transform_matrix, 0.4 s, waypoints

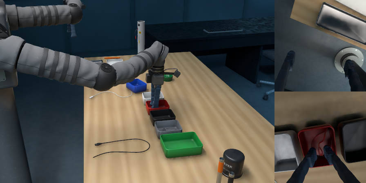R 661 -140 38, -3 2 -100, -22 -97 -1, 18. L 441 615 226, 0 0 -100, 0 -100 0, 124. Camera 139 -1207 656, 34 84 -42, 92 -38 -1
right matrix: 0.974 -0.222 -0.033 0.661 -0.222 -0.975 0.018 -0.140 -0.036 -0.010 -0.999 0.038; gripper: 0.018
left matrix: 1.000 0.000 0.000 0.441 0.000 -1.000 0.000 0.615 0.000 0.000 -1.000 0.226; gripper: 0.124

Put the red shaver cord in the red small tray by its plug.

right matrix: 0.975 -0.222 -0.019 0.662 -0.222 -0.975 0.011 -0.140 -0.021 -0.007 -1.000 0.138; gripper: 0.032
